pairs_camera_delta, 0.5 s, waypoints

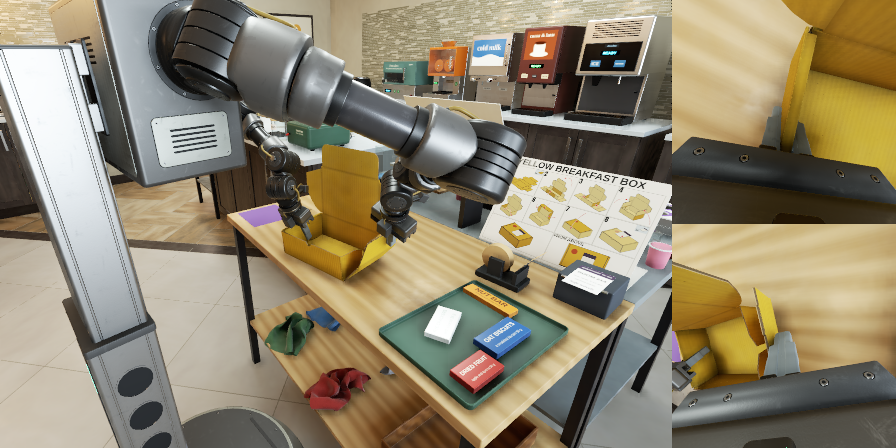R 147 45 985, 6 57 82, 69 57 -45, 0. L -100 36 1237, 30 70 65, 73 27 -63, 9. Base. Camera 1349, -2 -91 -41

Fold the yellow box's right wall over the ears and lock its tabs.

R: position x=-56 y=-37 z=+41 rotation rx=-11.0 ry=+6.0 rz=-11.8 | L: position x=+0 y=+0 z=+0 rotation rx=+0.1 ry=+0.0 rz=+0.1 grip=-9 | base forward=+0 left=+0 turn_left=+0.0
